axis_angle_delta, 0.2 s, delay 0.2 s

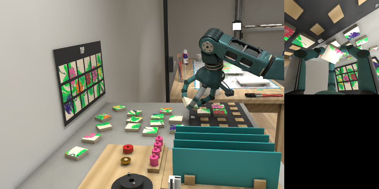R 452 -162 86, 51 -18 -84, 81 43 40, 50, tips 0 -30 151, 31 18 152, -30 17 152. Base. Camera 457 713 366, 19 -94 -27, -98 -19 -5

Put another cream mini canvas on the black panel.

position: -2.0 -6.2 -1.7; rotation: 0.02 0.76 0.65 39.2; gripper: 3.6; thumb: 0.0 0.6 -0.2; index: -1.8 -0.8 -0.6; middle: 1.8 -0.8 -0.6
